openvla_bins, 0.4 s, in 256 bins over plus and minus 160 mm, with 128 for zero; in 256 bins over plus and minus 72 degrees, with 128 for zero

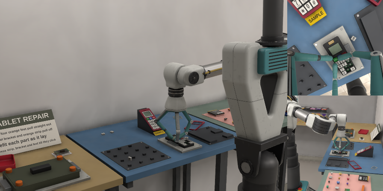R 126 196 1610, 1 96 26, 90 11 -43, 18, tips 0 -15 167, 13 8 168, -14 7 168. Base. Camera 608, -1 -97 -26

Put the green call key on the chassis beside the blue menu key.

128 122 127 128 128 128 26 128 129 128 127 127 128 129 127 128 128 128 128
